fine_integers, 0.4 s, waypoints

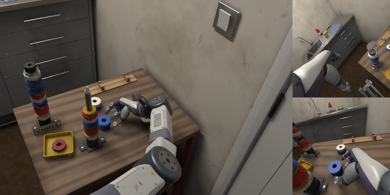R 635 -397 38, -7 75 -66, 99 10 0, 41, tips 15 8 124, 15 85 126, 6 44 74, -10 40 66, -22 39 59. L 625 -8 417, 0 0 -100, -100 0 0, 96, tips 15 12 123, 21 -106 124, 4 -106 125, -13 -107 122, -28 -104 102. Base. Camera -76 -297 828, 69 -23 -68, -25 -97 7
63478,-39702,3841,-16159,-17880,-7359,4118,1499,831,12423,1490,8520,12554,645,4376,7430,-989,4029,6583,-2161,3927,5906,62485,-776,41741,22220,-22200,-2,9600,1510,1198,12309,2107,-10567,12423,400,-10621,12529,-1252,-10689,12155,-2813,-10439,10221,0,0,0

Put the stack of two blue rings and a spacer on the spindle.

63385,-38248,1655,-16167,-17889,-7371,4106,1496,841,12425,1492,8540,12554,646,4377,7441,-991,4024,6520,-2169,3940,5853,62485,-774,41745,22219,-22201,0,9600,1510,1198,12309,2107,-10567,12423,399,-10621,12529,-1252,-10689,12155,-2813,-10439,10221,-15,-6,-4
